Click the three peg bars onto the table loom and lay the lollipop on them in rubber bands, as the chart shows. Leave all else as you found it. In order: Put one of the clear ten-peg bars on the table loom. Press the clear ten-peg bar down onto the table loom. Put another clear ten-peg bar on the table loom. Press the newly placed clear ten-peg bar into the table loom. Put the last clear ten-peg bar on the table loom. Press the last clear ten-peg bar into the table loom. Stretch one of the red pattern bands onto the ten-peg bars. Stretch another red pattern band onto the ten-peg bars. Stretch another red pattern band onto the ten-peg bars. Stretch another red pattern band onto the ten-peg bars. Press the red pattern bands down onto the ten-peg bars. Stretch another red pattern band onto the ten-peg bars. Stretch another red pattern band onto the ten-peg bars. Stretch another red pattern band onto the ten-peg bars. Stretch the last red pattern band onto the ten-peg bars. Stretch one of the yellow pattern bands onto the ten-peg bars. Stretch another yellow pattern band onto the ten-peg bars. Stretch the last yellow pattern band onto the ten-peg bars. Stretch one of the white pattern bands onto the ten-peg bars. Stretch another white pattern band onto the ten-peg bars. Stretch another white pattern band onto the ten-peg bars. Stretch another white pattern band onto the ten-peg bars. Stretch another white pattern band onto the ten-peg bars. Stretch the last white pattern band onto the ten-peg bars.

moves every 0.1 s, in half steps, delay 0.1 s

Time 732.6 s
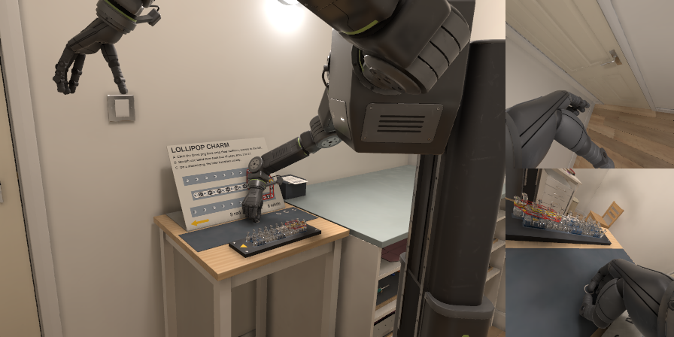C514 R505618541507600497464500407000t515530590i516549592m505536562r492534555l482533550e561535533 L429503412500600500600500492080t513510603i518411604m503411605r489410602l476412586e487451342

hold
Rt500504500i501495500
Rt500504500i501495499
Rt500504500
Rt500505499i501495498
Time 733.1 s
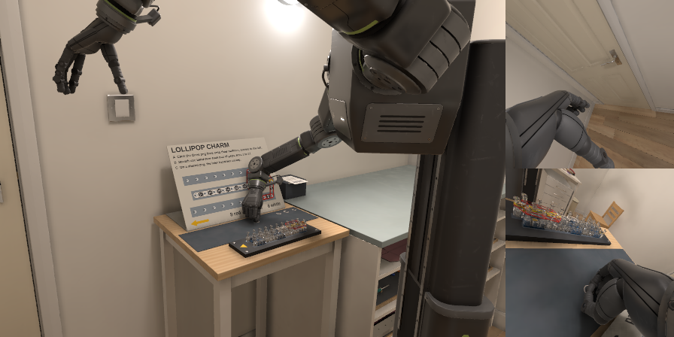C514 R504618541507600497464500407000t514535591i516544592m505536562r492534555l482533550e561535533 L429503412500600500600500492080t513510603i518411604m503411605r489410602l476412586e487451342

Rt500505499i500499499
Rt500502498i500497498
Rt501505496i501494496m500500498r500500498l501500498
Rm500500497
R502498498t501505497r500500497
R504492502m500500497l500500498
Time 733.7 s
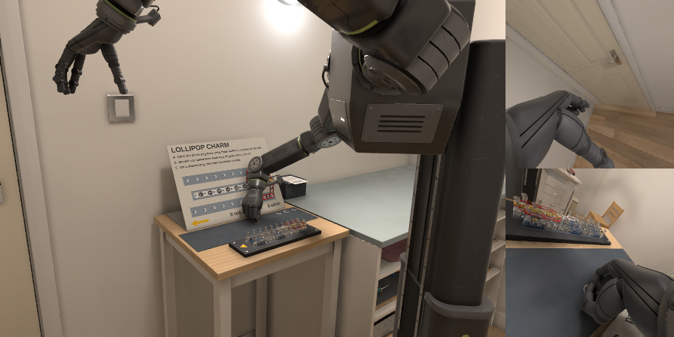C514 R504618541507600497464500407000t515535591i517544592m505536560r492534554l482533548e561535533 L429503412500600500600500492080t513510603i518411604m503411605r489410602l476412586e487451342

R506488504m500500497r500500498e500488510
R504484506r500500498l500500498e500482512
R504484502m500500497r500500498l501500498e500480514
R500484494r500500498
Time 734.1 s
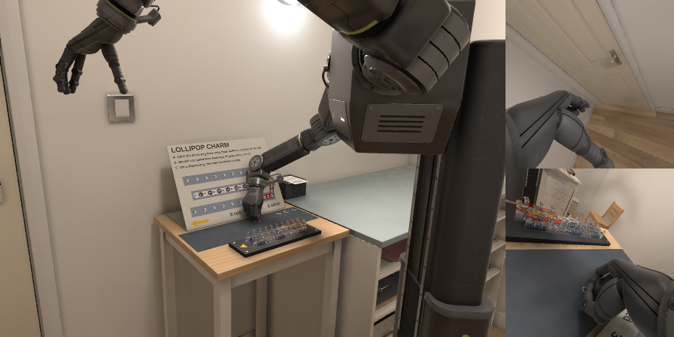C514 R505616542507600498464500407000t515535591i518544592m505536557r492534551l482533546e561533534 L429503412500600500600500492080t513510603i518411604m503411605r489410602l476412586e487451342

R498488488r500501498l500501498
R496490486m500501499
R498496486
R498500490r500501499l500501499
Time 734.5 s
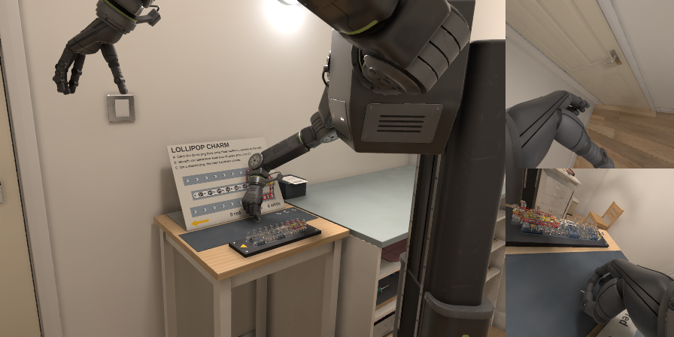C514 R504614540507600498464500407000t515535591i518544592m505537555r492534549l482534544e562531535 L429503412500600500600500492080t513510603i518411604m503411605r489410602l476412586e487451342

R500504494
R500504496
hold
hold
